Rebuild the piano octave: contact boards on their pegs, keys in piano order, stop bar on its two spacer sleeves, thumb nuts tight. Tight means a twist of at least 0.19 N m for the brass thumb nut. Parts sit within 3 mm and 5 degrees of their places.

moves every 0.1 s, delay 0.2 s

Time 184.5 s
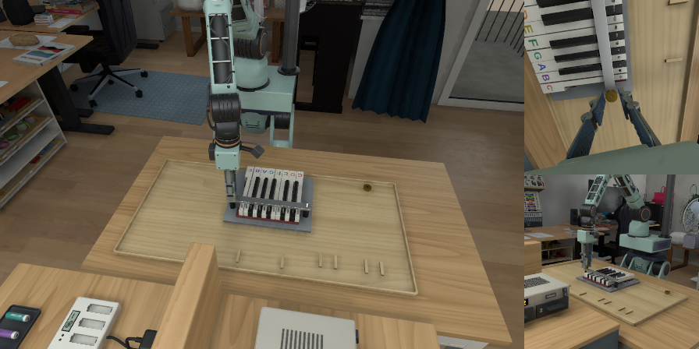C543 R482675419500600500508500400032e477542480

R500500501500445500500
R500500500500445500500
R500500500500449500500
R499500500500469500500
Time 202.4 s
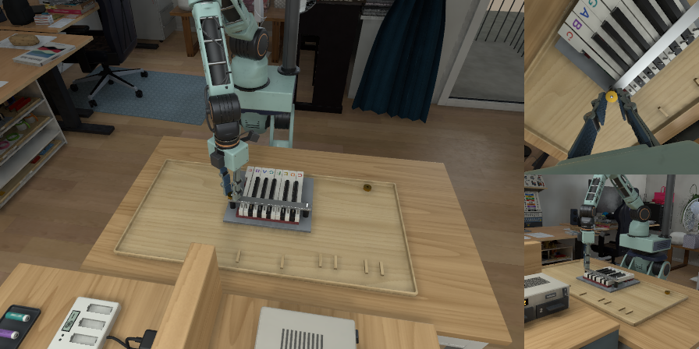C543 R482676419501600500561500421024e471543480

R500500500500556500500
R500500500500556500500
R501500500500556500500
R501500500500555500500
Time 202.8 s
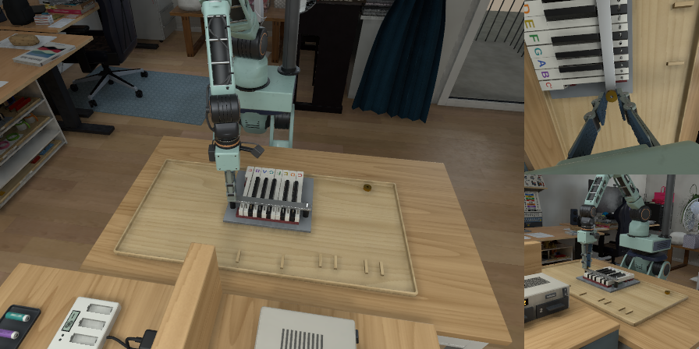C543 R482676419501600500493500400023e477542480

R501500500500555500500
R501500500500555500500
R501500500500555500500
R501500500500554500500
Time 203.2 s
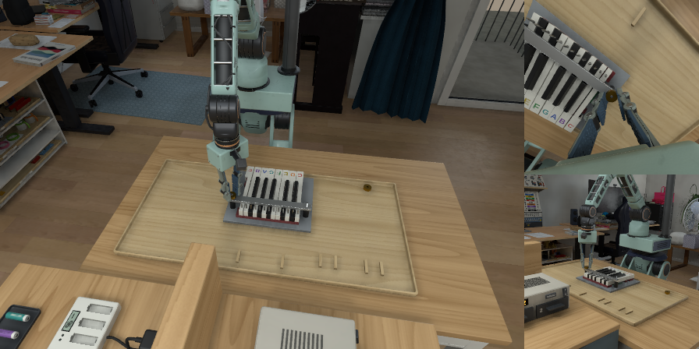C543 R482676419501600500421500439023e484541479

R501500500500555500500
R501500500500555500500e522502497
R501500500500555500500
R501500500500555500500
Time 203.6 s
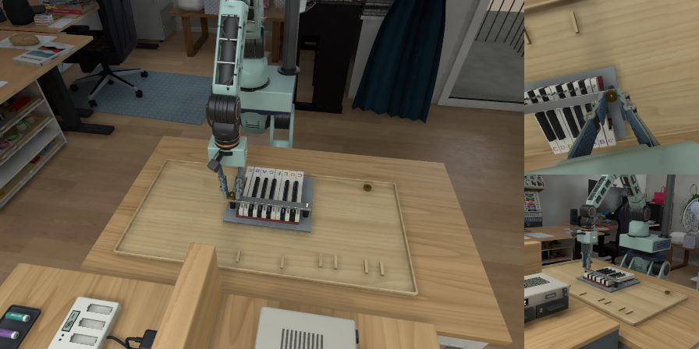C543 R482676419500600499404500529023e495542478

R502500500500555500500
R502500500500555500500
R502500500500555500500
R502500500500555500500
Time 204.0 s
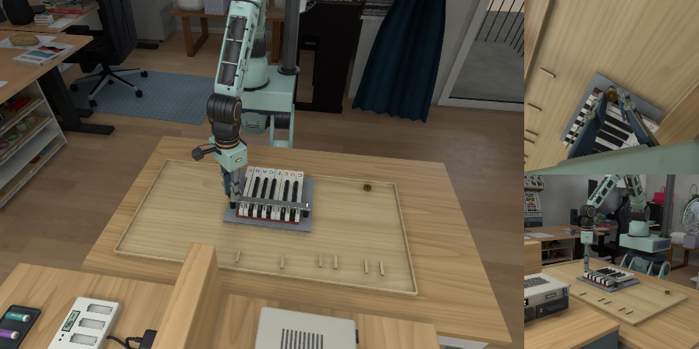C543 R482676419500600499457500590023e503543477

R502500500500555500500
R502500500500555500500
R502500500500556500500
R502500500500556500500
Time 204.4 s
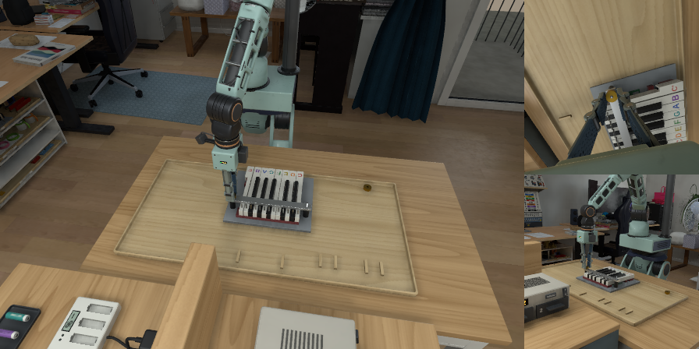C543 R481676419500600500528500596023e509545477

R502500500500555499500
R502500500500556500500
R502500500500556500500
R502500500500556500500
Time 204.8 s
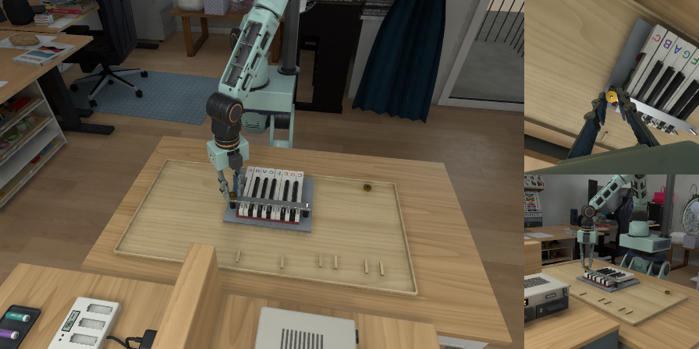C543 R481676419500600500590500544023e517548476

R502500500501556500500
R500500500500488500500
hold
hold
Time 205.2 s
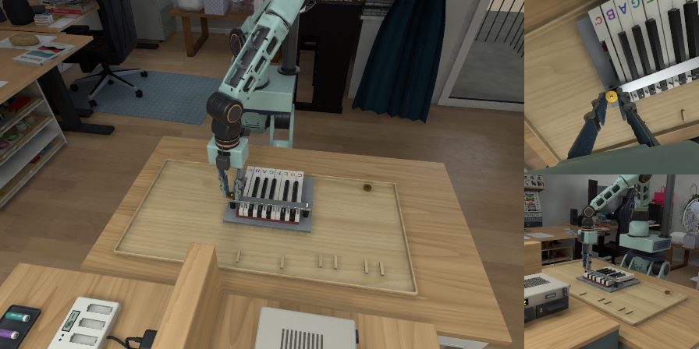C543 R482676419500600500594500465023e526553475

hold
hold
R500500500500499500515
hold
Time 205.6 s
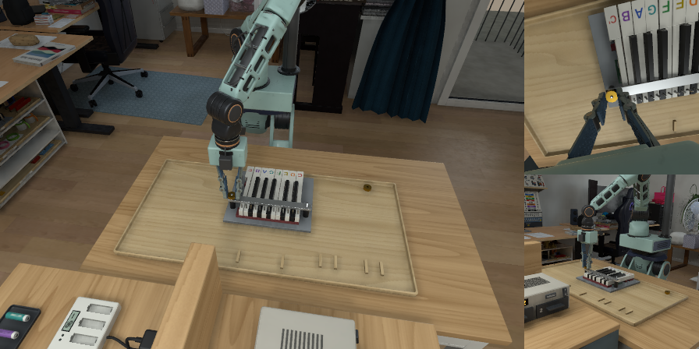C543 R482676419500600499600500492023e523551475

hold
hold
R500499500
R500495500
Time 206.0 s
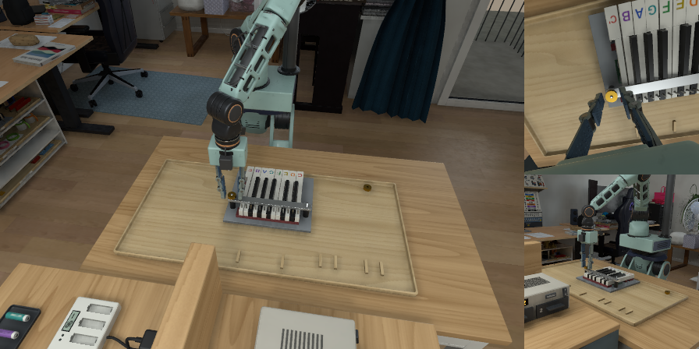C543 R482676419500600499600500492038e523551475

R502490501500498500500
R508486502500492500500
R517486504500484500500
R532491506500470500500
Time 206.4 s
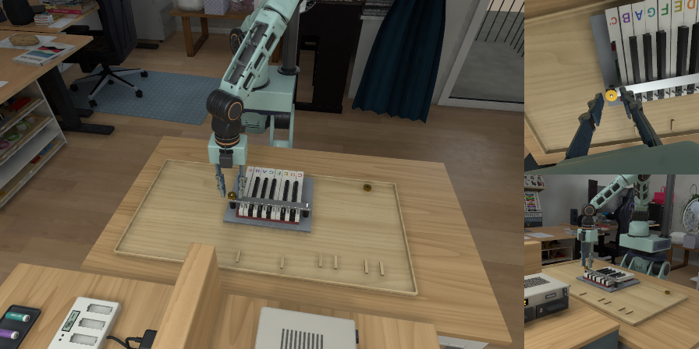C543 R482674419500600499600500494038e523550477

R545497509501458500500
R553500511501450500500
R555500511500448500500
R556500512500447500500
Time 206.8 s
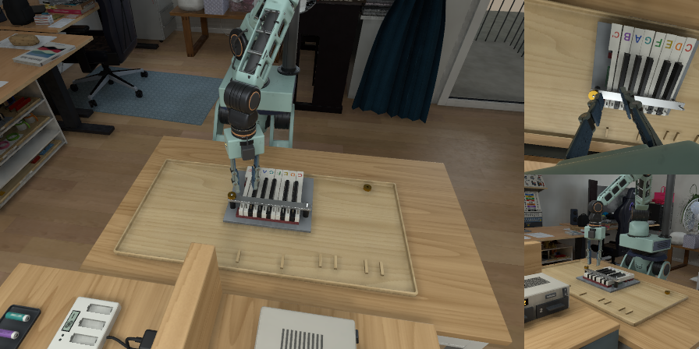C543 R498670423500600500590500544038e525543486

R556500511500447500500
R555500511500447500500
R555499511501448499500
R556500511501447499500
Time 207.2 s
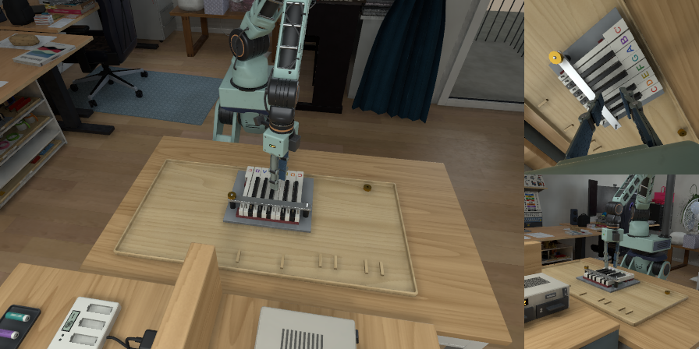C543 R519670428499600499539501592038e526540492

R557500511500446500500
R557500512500447500500
R556500511500447499500
R555500510501447499500
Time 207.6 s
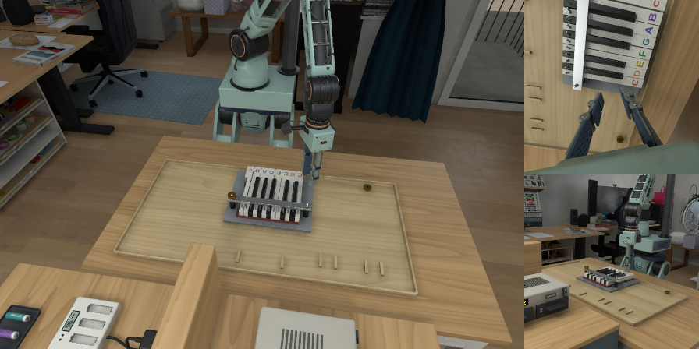C543 R547670433499600499452500588038e530539496

R555501511501448500500e514509498
R555505511500449500500
R554511511500450499500
R548522509500455499500
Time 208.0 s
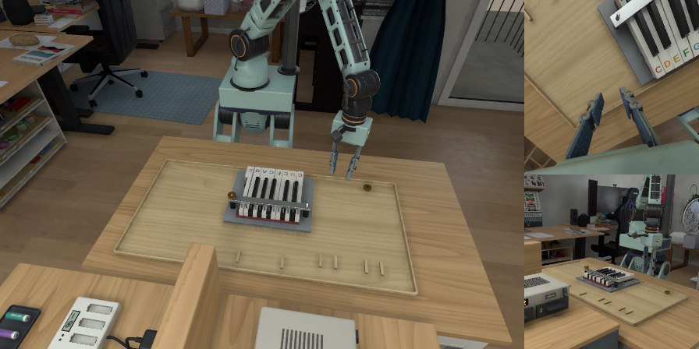C543 R568670438499600500407499536038e534542495

R538530507500464499500
R522526505500479499500
R509516502500491499500
R502506500
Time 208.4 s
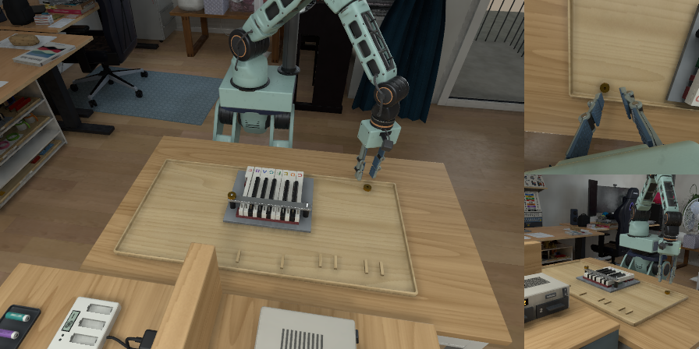C543 R588679442499600500405499470038e542551490

hold
hold
hold
R500504498500501499500
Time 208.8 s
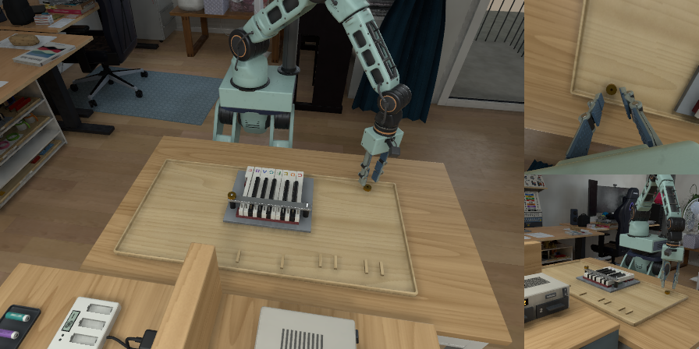C543 R591683443500600500407500463038e544554489

R500508496
R500512496500501500500
R500514498
R500511499
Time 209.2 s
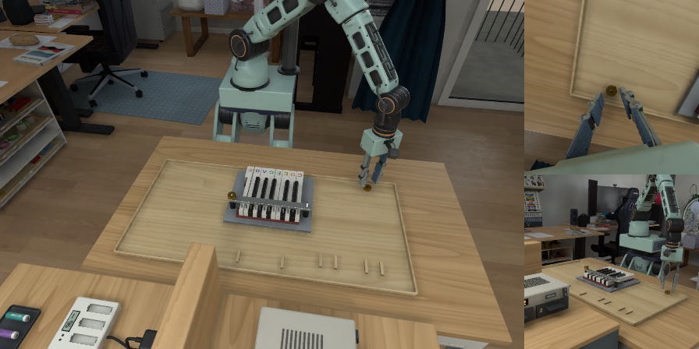C543 R591684442501600500407501463038e544554488

R500507500
R500503500
hold
hold
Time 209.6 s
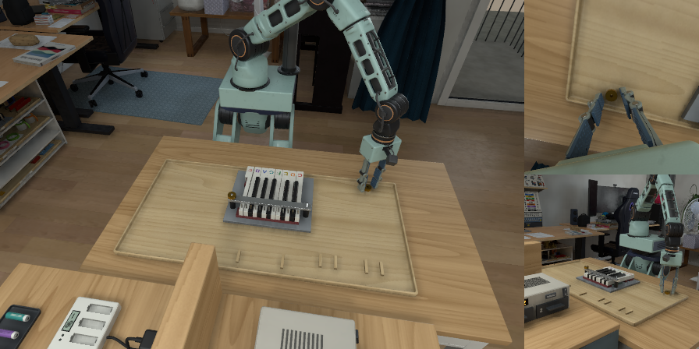C543 R591689442501600500407501464038e546557486

R500500500500500500462
hold
hold
hold
hold
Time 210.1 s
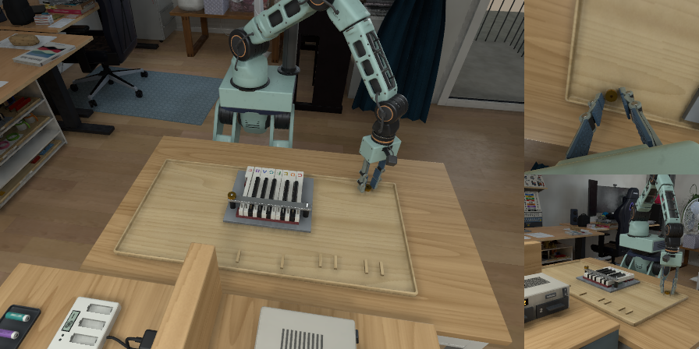C543 R591689442501600500407501464027e546558486

hold
R500499500
R499494499500499500500
R497487498500496500500
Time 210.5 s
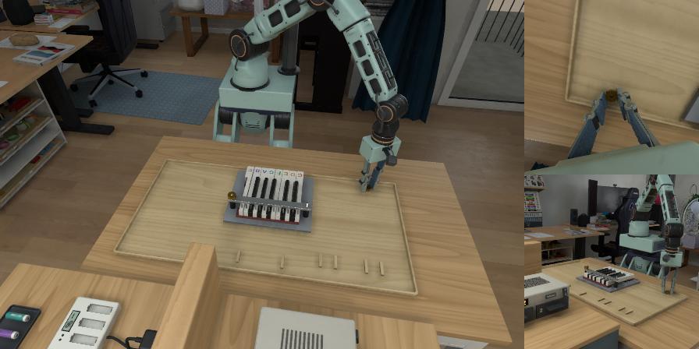C543 R591689442501600500407501464025e546558486

R491475495500484500500
R484464492501472500500
R477461488501459500500
R472467485500451500500
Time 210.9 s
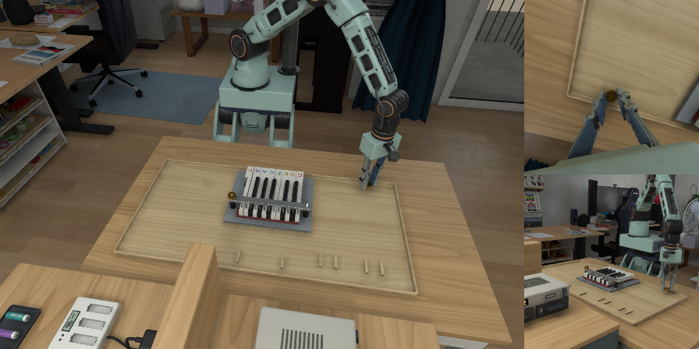C543 R588681440501600500414501449025e539551486

R470480483500448501500
R470491483500448501500
R471498483501446501500
R470500484500446500500
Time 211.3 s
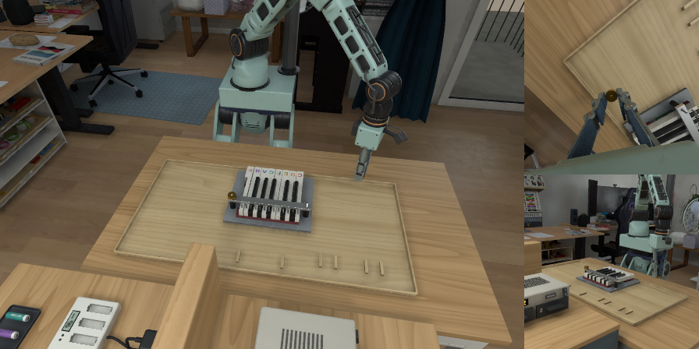C543 R578670434501600500460500408025e527546483

R470501484500447500500
R471500484500447500500
R471500483500447500500
R471500484500448500500
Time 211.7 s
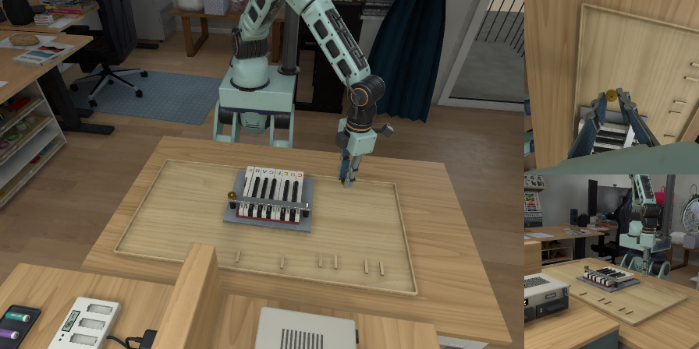C543 R563669426501600500548500412025e511547475

R470500484500447500500
R470500483500446500500
R471501484500448500500
R472501484500448500500
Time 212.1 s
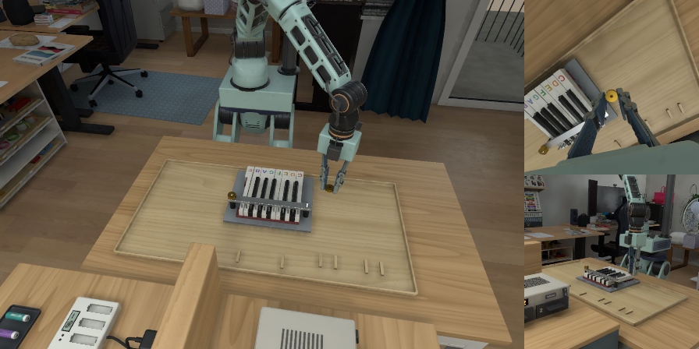C543 R552669420501600500593500464025e501549471

R475501487500455500500
R480502489500465500500
R489503494500479500500
R496503497500491500500
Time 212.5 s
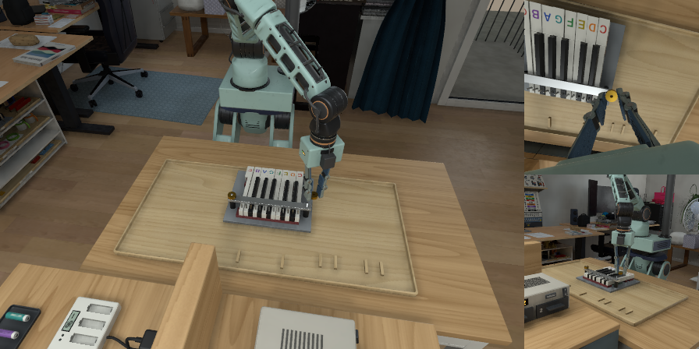C543 R540669413501600500593499537025e488553467

hold
hold
R500500500500500500500
hold
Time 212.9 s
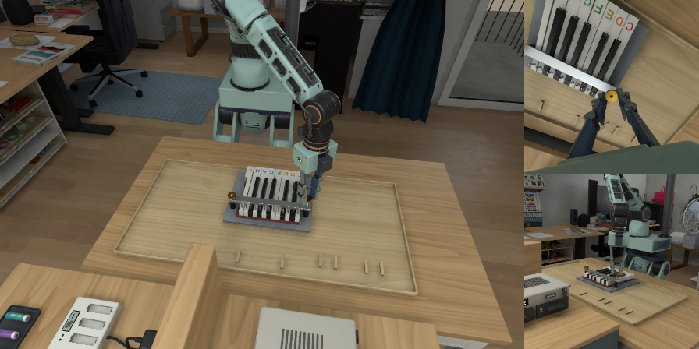C543 R537671411501600500584499555025e485555466

hold
R500502500500499500500
R500504500
R500505500
R500504500
R500504500
R500504500
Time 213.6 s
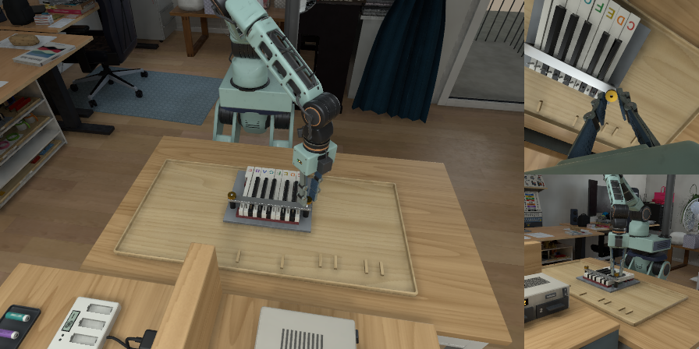C543 R537672411501600501583499556025e485556465

R500504500
R500505500
R500506500
R500505500
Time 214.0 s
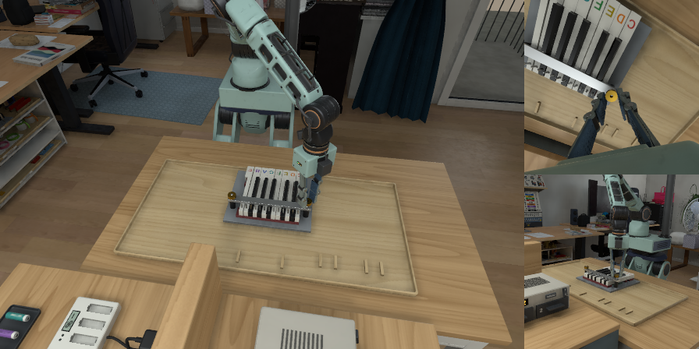C543 R537674411501600500583499556025e485557464

hold
hold
R499502500500523500500e511494503
R499502500500547500500
